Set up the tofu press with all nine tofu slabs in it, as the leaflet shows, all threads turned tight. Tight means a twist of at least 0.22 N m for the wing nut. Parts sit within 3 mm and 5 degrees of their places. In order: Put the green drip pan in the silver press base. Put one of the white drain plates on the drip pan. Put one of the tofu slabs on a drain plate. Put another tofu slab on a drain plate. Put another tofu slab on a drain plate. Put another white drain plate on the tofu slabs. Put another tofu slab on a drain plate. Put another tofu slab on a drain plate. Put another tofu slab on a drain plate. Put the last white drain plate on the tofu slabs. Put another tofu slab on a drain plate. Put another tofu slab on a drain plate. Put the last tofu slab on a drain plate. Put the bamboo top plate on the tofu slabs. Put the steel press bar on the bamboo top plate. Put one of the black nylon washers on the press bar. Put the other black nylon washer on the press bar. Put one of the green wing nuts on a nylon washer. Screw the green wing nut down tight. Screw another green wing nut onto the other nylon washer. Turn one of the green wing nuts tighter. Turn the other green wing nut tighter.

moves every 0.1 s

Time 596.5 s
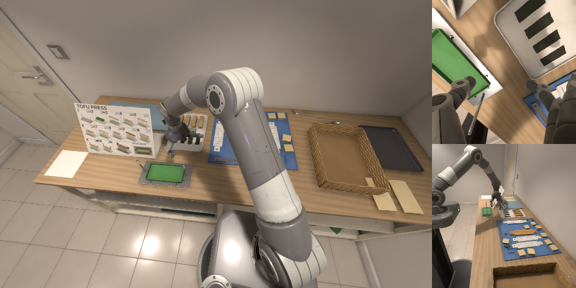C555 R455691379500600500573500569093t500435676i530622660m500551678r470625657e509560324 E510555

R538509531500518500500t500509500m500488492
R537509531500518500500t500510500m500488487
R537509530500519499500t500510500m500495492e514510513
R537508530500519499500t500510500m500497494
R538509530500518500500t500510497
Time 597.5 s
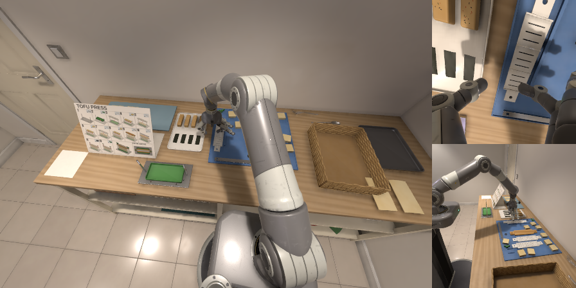C555 R496700413500600499600500504056t500457671i530621660m500536664r470625657e523573337 E510555

R533508526501516500500t500502497i500503497m500499500r500499500
R526506520501512500500t500501496m500501501r500499500
R515503513501508500500t500501498m500499500
Rt500500497i500505496m500501500r500503497
R501500501t500500498m500501500r500503497
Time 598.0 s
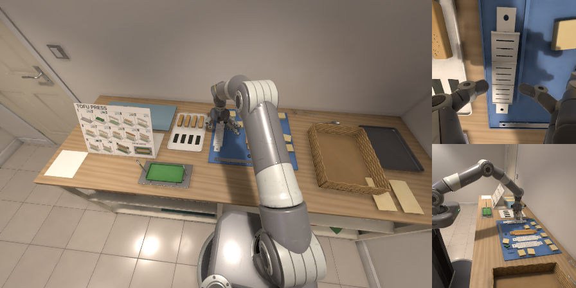C555 R505703421500600500599500487053t500460664i530622659m500536664r470619662e527579341 E510555

Rt500500498r500503497
Ri500501499
R500505500t500502498m500499500r500506494
R500515500t500502500i500497502m500496499r500505495
R500522500t500501499i500500499m500498497r500507494
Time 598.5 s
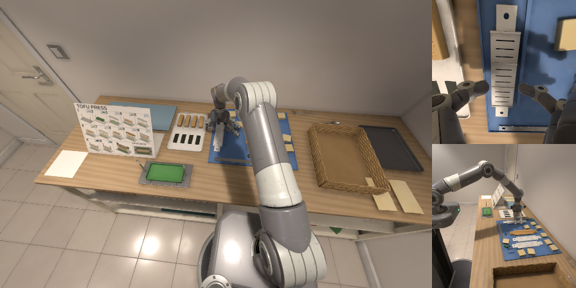C555 R505707421500600500599500487050t500462662i530623658m500535664r470618663e527581342 E510555

R501523500t500500501i500500499m500499499
R501516500t500502499i500498502m500497499r500504496
R500508499t500500499i500501500m500501500r500504496
R500501500t500502499i500500501m500497498r500502498
Rt500500499i500502499m500502499r500505496
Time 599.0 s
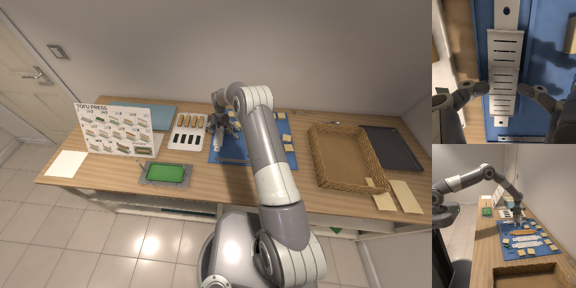C555 R506713421500600500599500487047t500463660i530624657m500533662r470620661e526585344 E510555

Rt500500499
R500502500r500505496
R500504500500500501500r500502498
R500505500500500502500i500502498
R501505500r500501499
